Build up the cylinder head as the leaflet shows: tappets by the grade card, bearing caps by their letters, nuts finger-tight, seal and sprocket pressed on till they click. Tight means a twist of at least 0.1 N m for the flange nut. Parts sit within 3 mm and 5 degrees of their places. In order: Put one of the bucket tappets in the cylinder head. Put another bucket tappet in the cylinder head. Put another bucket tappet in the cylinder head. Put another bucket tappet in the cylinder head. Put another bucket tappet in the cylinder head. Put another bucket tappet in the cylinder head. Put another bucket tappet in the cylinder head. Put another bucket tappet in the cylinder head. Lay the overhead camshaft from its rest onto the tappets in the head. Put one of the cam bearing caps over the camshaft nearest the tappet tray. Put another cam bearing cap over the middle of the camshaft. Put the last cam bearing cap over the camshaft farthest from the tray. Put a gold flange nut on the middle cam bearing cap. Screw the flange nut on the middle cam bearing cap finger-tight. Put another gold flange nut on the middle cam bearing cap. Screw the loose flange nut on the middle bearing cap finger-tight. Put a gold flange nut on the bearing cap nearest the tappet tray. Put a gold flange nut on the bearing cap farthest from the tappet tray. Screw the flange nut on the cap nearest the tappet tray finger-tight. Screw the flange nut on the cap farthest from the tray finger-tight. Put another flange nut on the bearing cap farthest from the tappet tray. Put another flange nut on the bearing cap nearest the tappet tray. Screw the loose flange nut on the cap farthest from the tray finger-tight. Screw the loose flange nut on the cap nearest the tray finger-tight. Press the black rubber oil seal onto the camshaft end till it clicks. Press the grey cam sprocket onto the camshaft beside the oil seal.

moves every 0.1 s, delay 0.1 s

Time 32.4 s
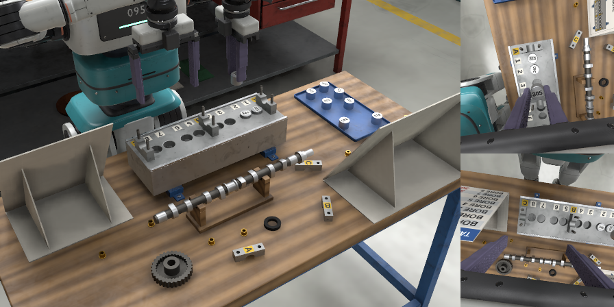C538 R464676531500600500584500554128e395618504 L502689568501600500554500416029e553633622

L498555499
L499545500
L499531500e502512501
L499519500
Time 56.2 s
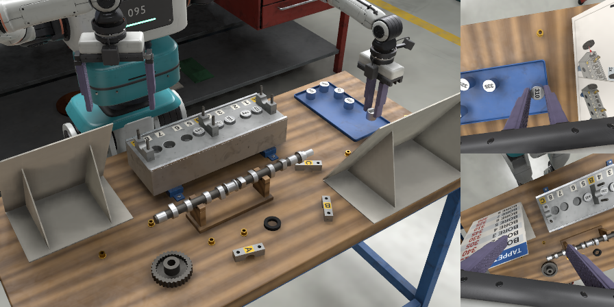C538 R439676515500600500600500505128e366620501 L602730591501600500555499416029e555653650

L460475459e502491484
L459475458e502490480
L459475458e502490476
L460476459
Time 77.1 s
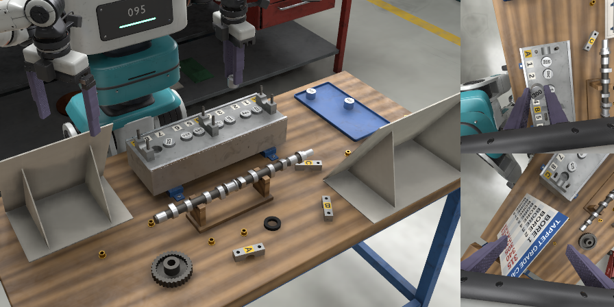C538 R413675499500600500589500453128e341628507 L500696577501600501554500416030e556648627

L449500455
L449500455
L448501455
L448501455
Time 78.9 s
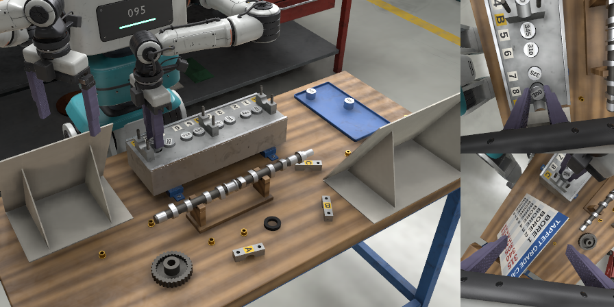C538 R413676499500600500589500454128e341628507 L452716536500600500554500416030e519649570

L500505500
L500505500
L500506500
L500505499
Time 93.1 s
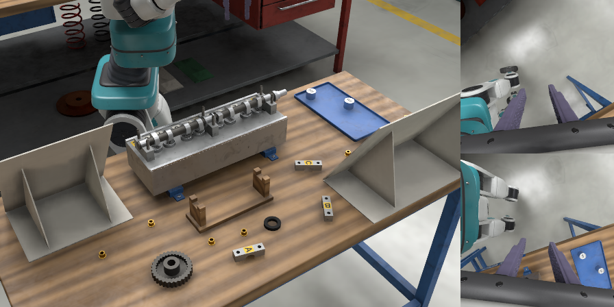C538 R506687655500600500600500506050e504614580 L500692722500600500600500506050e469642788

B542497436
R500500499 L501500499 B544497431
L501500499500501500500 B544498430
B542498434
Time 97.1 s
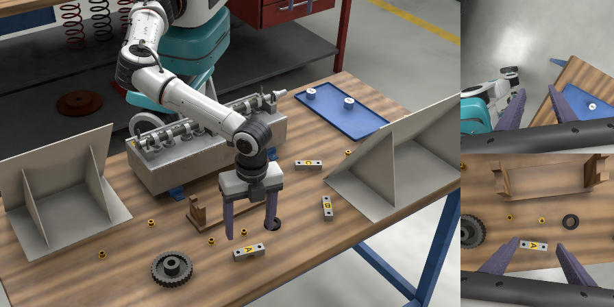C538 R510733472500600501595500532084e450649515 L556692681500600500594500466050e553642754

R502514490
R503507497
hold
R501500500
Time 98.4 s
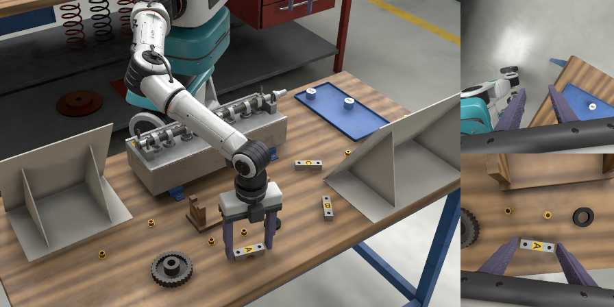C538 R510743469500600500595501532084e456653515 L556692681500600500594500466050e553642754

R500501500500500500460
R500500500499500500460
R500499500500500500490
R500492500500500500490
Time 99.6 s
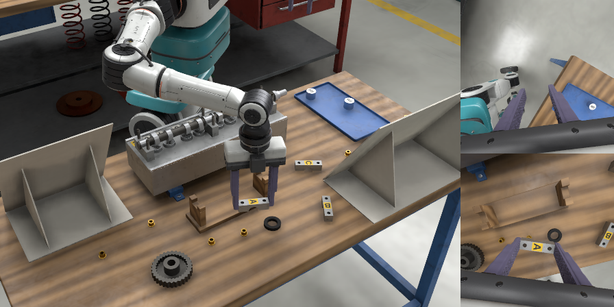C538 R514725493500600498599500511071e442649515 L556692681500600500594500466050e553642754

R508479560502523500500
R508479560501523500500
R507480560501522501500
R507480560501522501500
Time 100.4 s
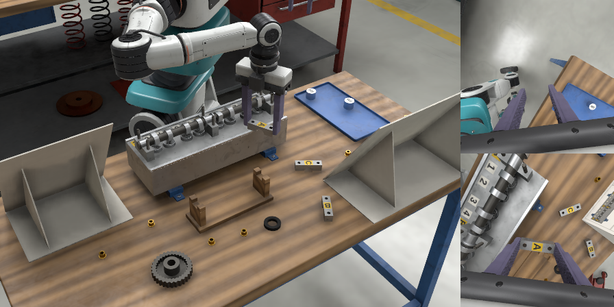C538 R520707544500600499584499446071e451642516 L556692681500600500594500466050e553642754

R508480560501522500500e540475510
R507480559501521500500e542475514
R507483556502518500500e541476517
R506498545502511500500e534485515
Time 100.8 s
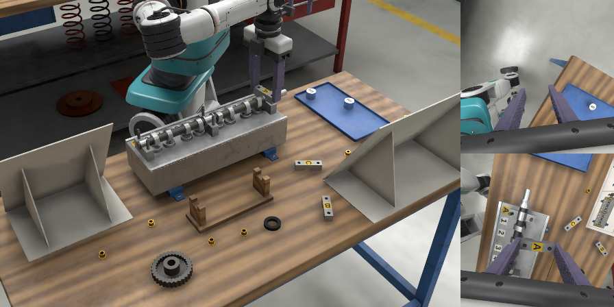C538 R523698569501600499562499422071e468631520 L556692681500600500594500466050e553642754

R504514531
R502519516
R501514506
R500507502
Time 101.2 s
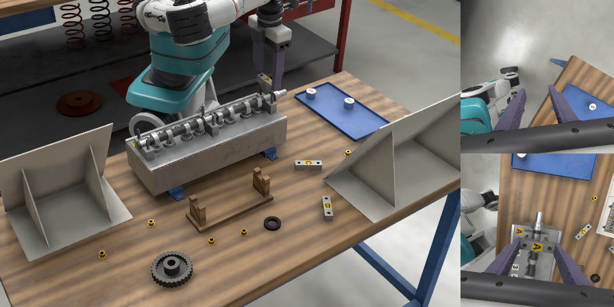C538 R525701583500600500555499416071e479628524 L556692681500600500594500466050e553642754

hold
hold
hold
R500501500
R500502499
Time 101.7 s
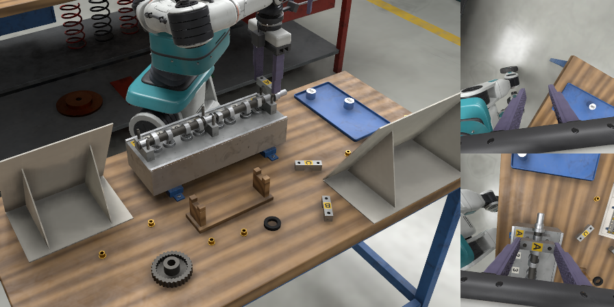C538 R525703584501600500555500416071e479629524 L556692681500600500594500466050e553642754

R500504499
R500505500
R500505500
R500504500
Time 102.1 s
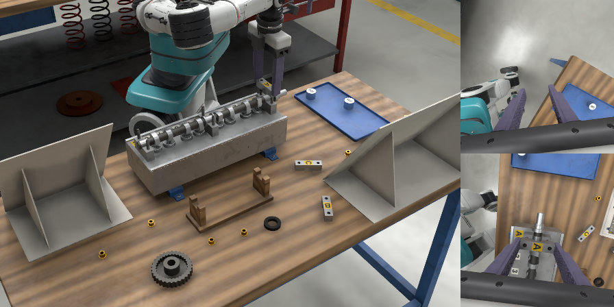C538 R525704584500600500555500416071e480629524 L556692681500600500594500466050e553642754

R500505500
R500505500
R500505500
R500505500
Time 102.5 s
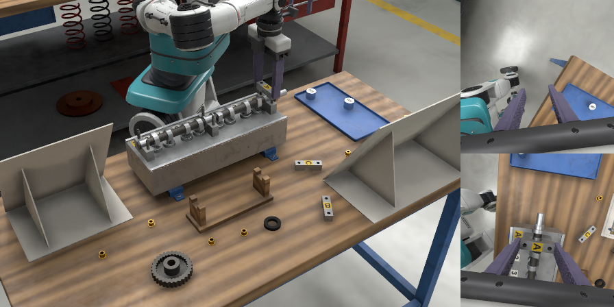C538 R525707584501600500555500416071e480630524 L556692681500600500594500466050e553642754

R500505500
R500505500
R500505500
R500505500
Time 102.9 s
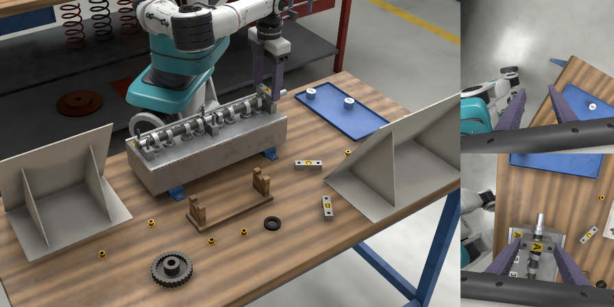C538 R525709584500600500555500416071e480631524 L556692681500600500594500466050e553642754

R500505500
R500505500
R500504500500500500513
hold
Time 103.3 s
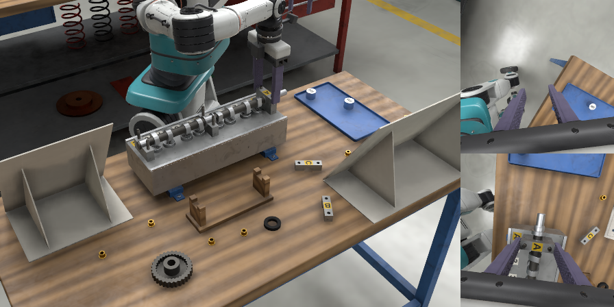C538 R525711584501600500555500416071e481632524 L556692681500600500594500466050e553642754

hold
hold
hold
hold
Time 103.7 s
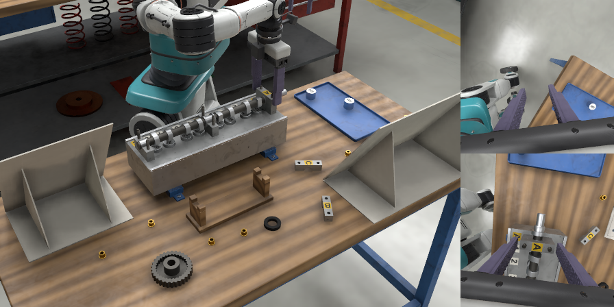C538 R525711584501600500555500416084e481633524 L556692681500600500594500466050e553642754

hold
hold
R500492500
R500481498
R504468491e490486500
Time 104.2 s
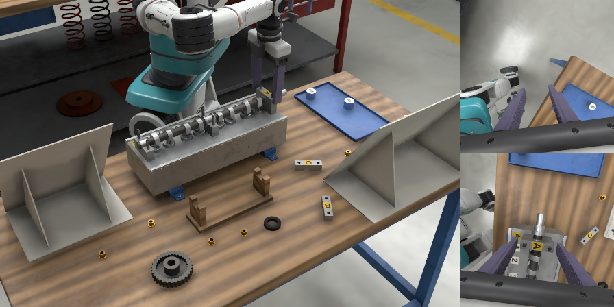C538 R525709583500600500555500416084e481632524 L556692681500600500594500466050e553642754

R508462481500501500500
R515478464500504499500
R522501450500507497500
R524517444500511495500
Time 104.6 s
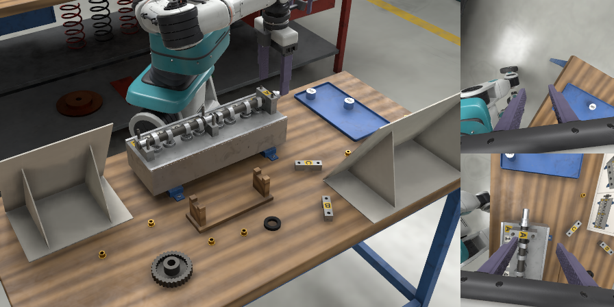C538 R530698572502600501551499414084e474629522 L556692682500600500594500466050e553642754

R525523444500514494500
R525526445500514493500
R525526445501514492500e486514495
R525526444501515492500e489513496
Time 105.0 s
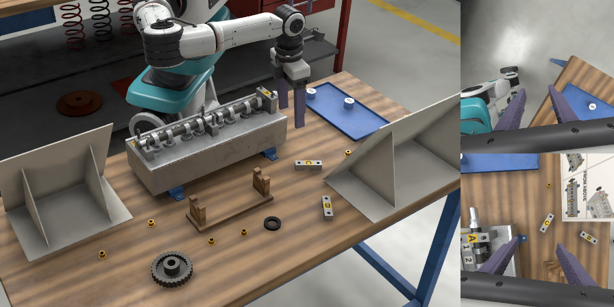C538 R541708548511599501533497406084e466637518 L556692681500600500594500466050e553642754

R525525444501515492500e493512497
R525525445502515492500
R525526445502514493500
R524527446502513493500
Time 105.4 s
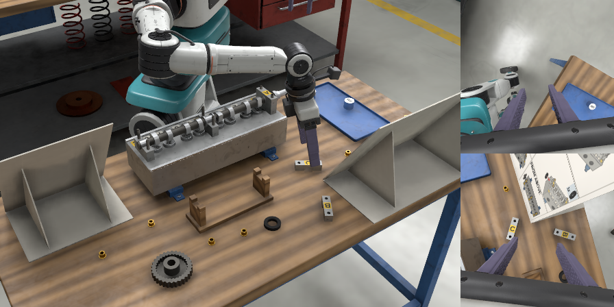C538 R551718524521598501511499401084e463642516 L556692681500600500594500466050e553642754

R523528450501510494500
R517531464500506496500
R510533478
R505527490
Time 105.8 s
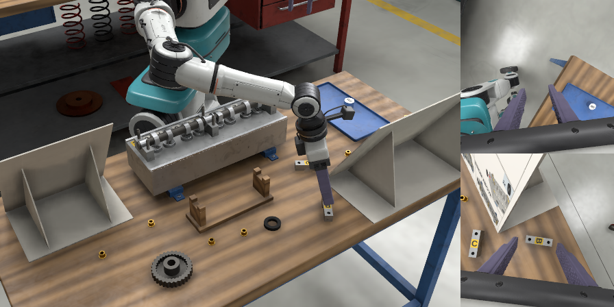C538 R559731505527596500499501400084e468648517 L556692681500600500594500466050e553642754

R503517497
R501508500
hold
hold
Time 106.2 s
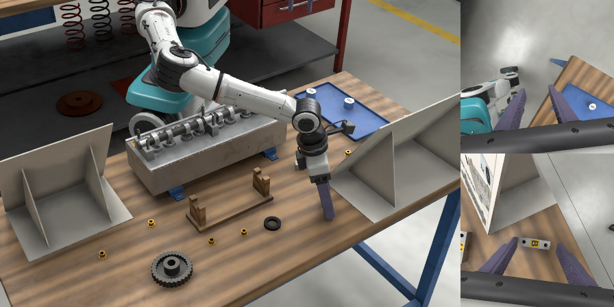C538 R560738504527596500499500400084e471652518 L556692681500600500594500466050e553642754

hold
R501503501
R501507503
R501511503
R501513502500501500500
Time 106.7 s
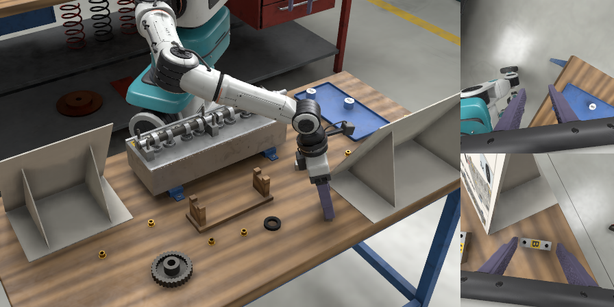C538 R560739504527596499499500400084e471652518 L556692681500600500594500466050e553642754

R501511501
R500508501500500500460
R500503500500500500460
R500501500500500500460
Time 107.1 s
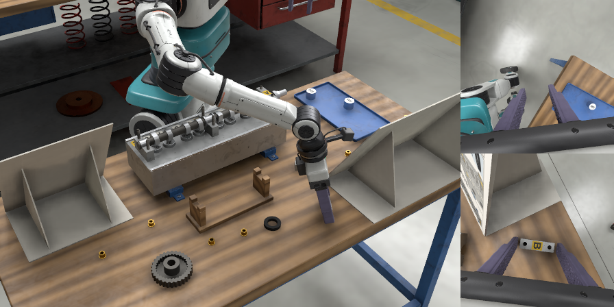C538 R560744505527596499498500400084e472654518 L556692681500600500594500466050e553642754

R500500500500500500460
R500500500500500500490
R500500500500500500490
R500499500500500500490
R498492501
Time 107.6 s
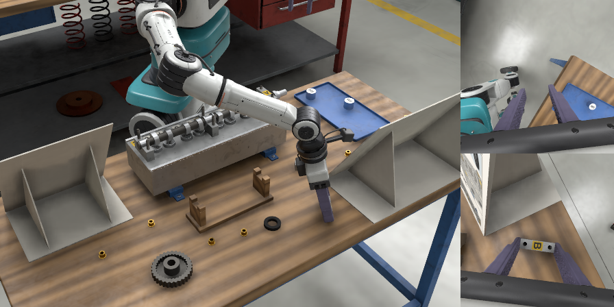C538 R560744505527596499498500400071e472654518 L556692681500600500594500466050e553642754

R494482502e491489497
R487466506500500502500e485482497
R480454510501500505500
R475446513501500509500
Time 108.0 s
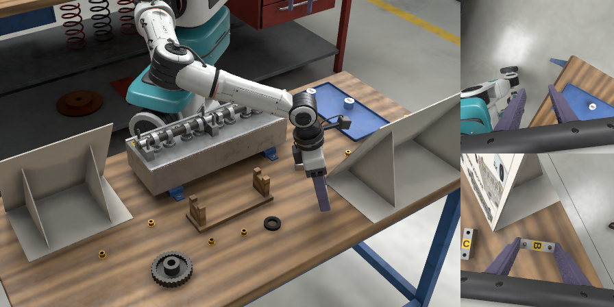C538 R557733507526597499498499400071e468650517 L556693681500600500594500466050e553642754

R473442515501500511500
R473442516500500512500
R473444516500500512500
R476451514501500510500e500480503
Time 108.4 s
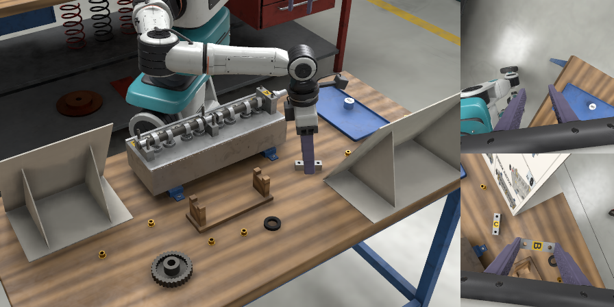C538 R545709513512599499498499400071e463642516 L556692681500600500594500466050e553642754

R481460511501500508500
R487472507500499506500
R492483505500500504500
R496492502
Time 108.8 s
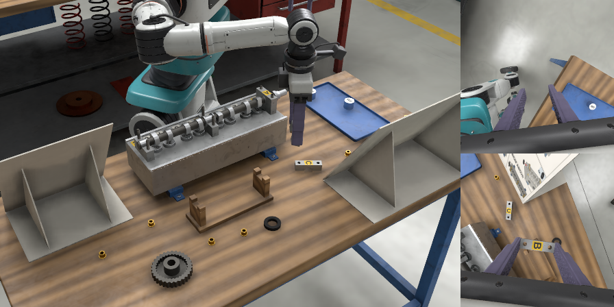C538 R538694517502600500498500400071e462635518 L556692681500600500594500466050e553642754

R499497500500500501500
hold
hold
hold
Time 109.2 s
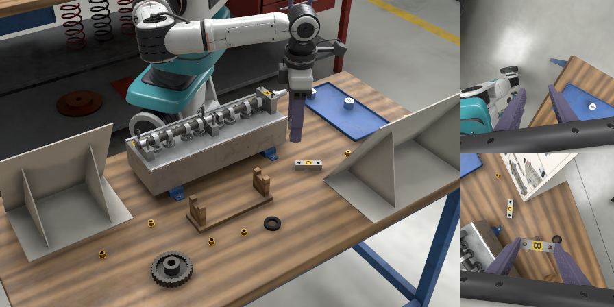C538 R537692517500600500498500400071e463634518 L556692681500600500594500466050e553642754

B500500493
B502500479
B503500464
R499501499 B504500452
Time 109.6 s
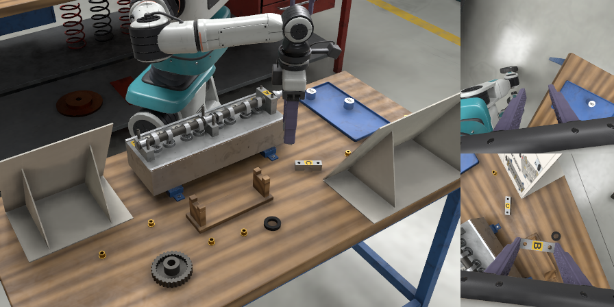C538 R532692514500600499494499400071e459634518 L558692677500600500593500462050e556642752

L500500499 B505500442
L500500499 B507499434
R499500499 B507499429
L500500499 B507500427
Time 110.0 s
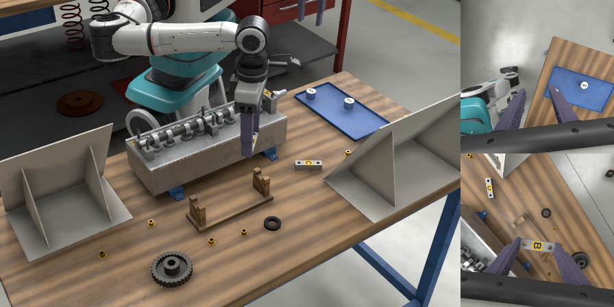C538 R508692502500600499476500403071e438634519 L563692658500600500584500446050e573642733

B506500429
B506500434
B505499442
B504499452
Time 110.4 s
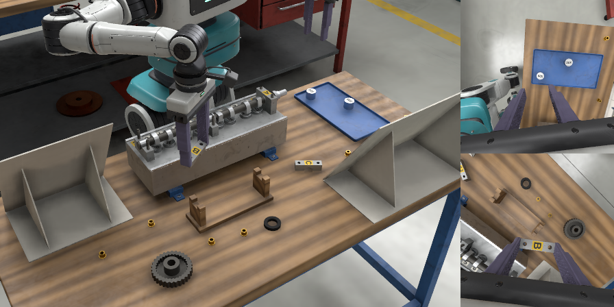C538 R477692495500600500456500410071e412634525 L564692635500600500571500429050e590642706

B503500465
R501499501 L500500501 B502500479
R502499501
R502500500 L501500501
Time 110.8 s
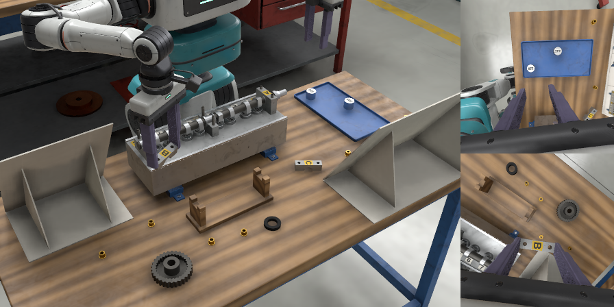C538 R463692493500600500448500415071e399634531 L562692625500600500564500423050e596642690

R501500500 L500500501
hold
hold
R502501508501496499500
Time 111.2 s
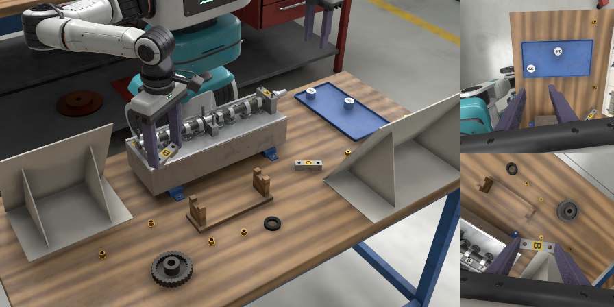C538 R464692493500600500448500414071e400634531 L563692625500600500564500423050e596642690

R506501519501490498500
R511502534502482496500
R516503548503475494500
R519505557503470493500
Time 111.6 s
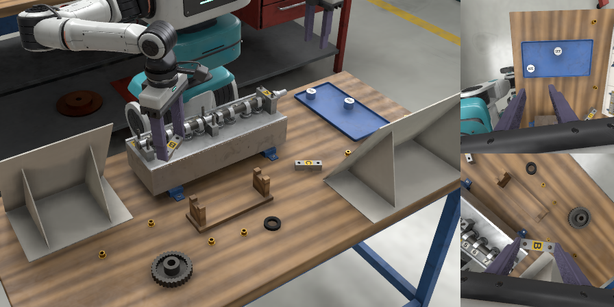C538 R468693504504600502466503406071e397635532 L563692625500600500564500423050e596642690

R521505561502468492500
R521505563502467491500e492502503
R520505564502467490500
R520505563501468490500
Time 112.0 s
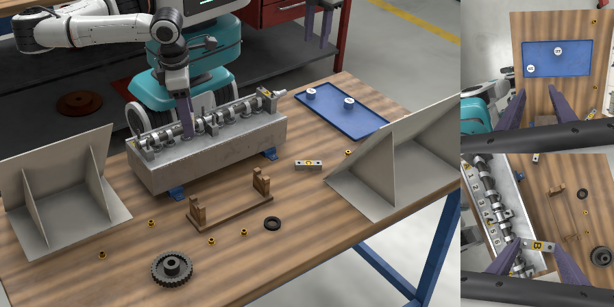C538 R477696530514599508515506401071e393637533 L563692625500600500564500423050e596642690

R520506560500470490500
R517508550500477492500
R513510538500485494500
R507512522
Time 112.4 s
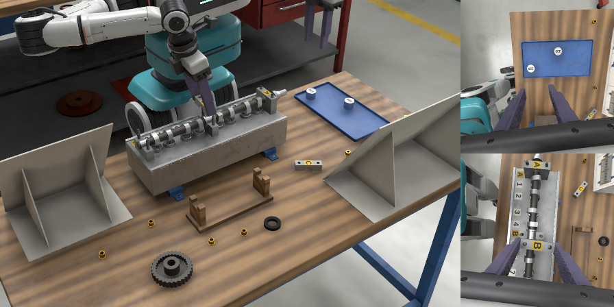C538 R484699554522597514551501414071e395638532 L563692625500600500564500423050e596642690

R503512509501498499500e502500499
R501508502
hold
hold
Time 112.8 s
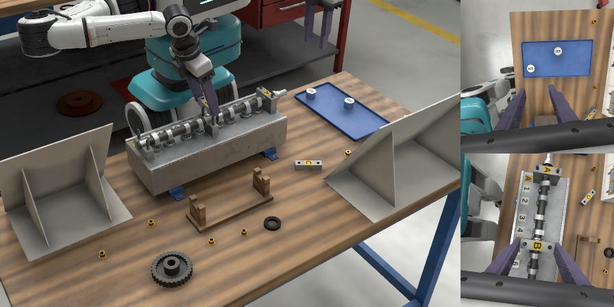C538 R485703558523596515555500416071e397638531 L563692625500600500564500423050e596642690

hold
R500500500
R500502500
R500504500
R500505499
R500505500
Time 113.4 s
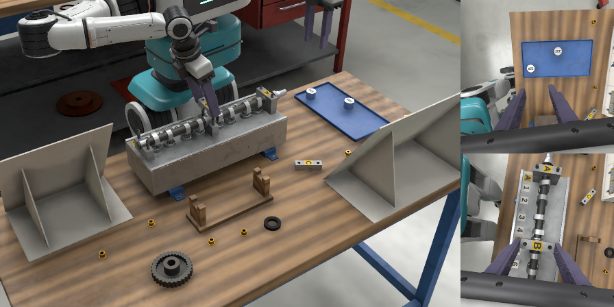C538 R486704558523596515555500416071e397639531 L563692625500600500564500423050e596642690

R500505500
R500505500
R500505500
R500505500
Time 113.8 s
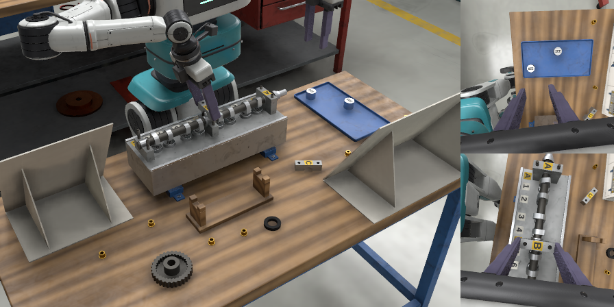C538 R486706558523596515555500416071e397640531 L563692625500600500564500423050e596642690

R500505500
R500505500
R500504500
R500504500
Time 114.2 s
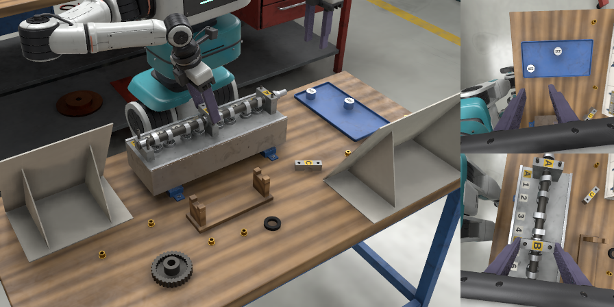C538 R486708558523596515555500416071e397640531 L563692625500600500564500423050e596642690

R500505500
R500505500
R500505500
R500504500500500500513
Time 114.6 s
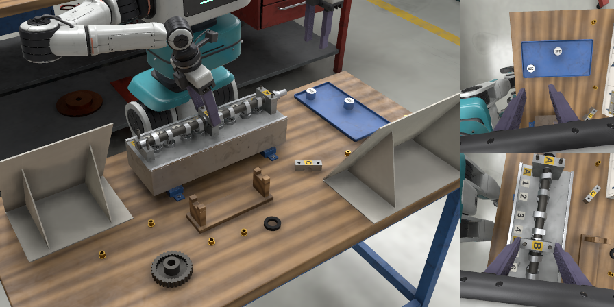C538 R486711558523596515555500416071e397641531 L563692625500600500564500423050e596642690

hold
hold
hold
hold
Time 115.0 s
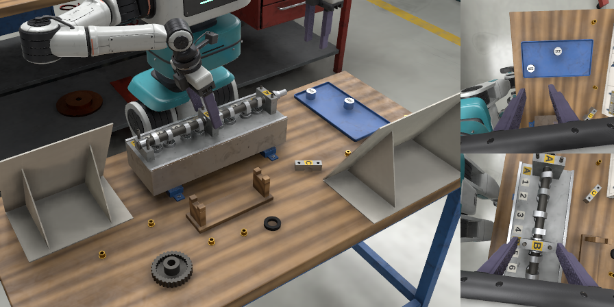C538 R486711558523596515554500416084e397642531 L563692625500600500564500423050e596642690

hold
R498491499
R499482497
R512473493
R528472490498497500500
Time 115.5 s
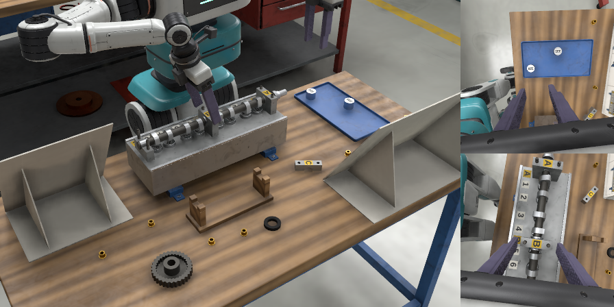C538 R486706557523596515554500416084e396641531 L562692625500600500564500423050e596642690

R545486490494485502500e555480487
R558504491490472503500e576483488
R563513492489467504500e583491494
R563515492489466504500e581498502
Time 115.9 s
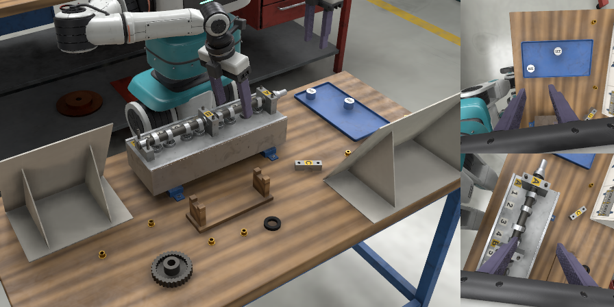C538 R507702553516598511576495435084e418633526 L563692625500600500564500423050e596642690

R563515492490465504500e578503510
R563515492491465505500e576508518
R563518491493467505500e574512526
R560523492494471505500
